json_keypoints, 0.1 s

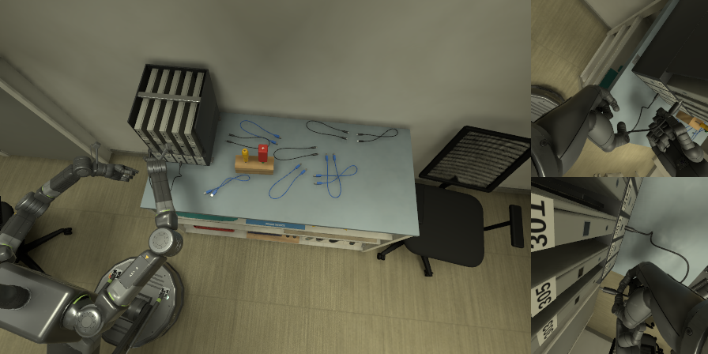R 678 -31 143, 20 93 -31, 14 -34 -93, 0, tips 18 37 106, 19 52 107, 7 45 62, -10 43 56, -22 41 51. L 610 -1 105, 16 -96 -21, -33 -25 91, 12, tips 17 -28 107, 18 -66 108, 6 -44 75, -10 -40 66, -22 -39 60. Base. Camera 336 -721 1354, 34 11 -93, 32 -95 1
{"right": {"points": [654.1, -142.3, 180.5, 677.0, -27.5, 152.5, 679.8, -34.3, 134.0], "thumb": [18.1, 37.0, 105.6], "index": [19.5, 52.2, 107.2], "middle": [6.6, 45.2, 62.4], "ring": [-10.4, 43.0, 55.8], "little": [-22.0, 41.5, 50.9]}, "left": {"points": [591.3, 115.1, 131.0, 604.8, -4.7, 119.9, 615.3, 3.4, 90.9], "thumb": [17.2, -27.9, 106.5], "index": [17.7, -65.9, 107.6], "middle": [6.4, -43.6, 74.6], "ring": [-10.0, -40.4, 65.7], "little": [-21.6, -39.0, 59.8]}, "base": [0.0, 0.0, 0.000]}

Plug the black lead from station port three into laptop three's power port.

{"right": {"points": [653.4, -142.4, 180.0, 678.4, -27.9, 152.3, 680.5, -34.7, 133.6], "thumb": [19.3, 47.2, 100.1], "index": [21.0, 42.2, 100.6], "middle": [6.6, 45.2, 62.3], "ring": [-10.2, 42.4, 55.9], "little": [-21.2, 40.6, 51.5]}, "left": {"points": [591.3, 115.2, 130.9, 604.9, -4.5, 119.7, 615.3, 3.5, 90.8], "thumb": [17.4, -27.2, 106.0], "index": [18.3, -65.8, 107.6], "middle": [6.6, -43.2, 74.8], "ring": [-10.0, -40.3, 65.6], "little": [-21.1, -39.1, 59.3]}, "base": [0.0, -0.1, 0.000]}
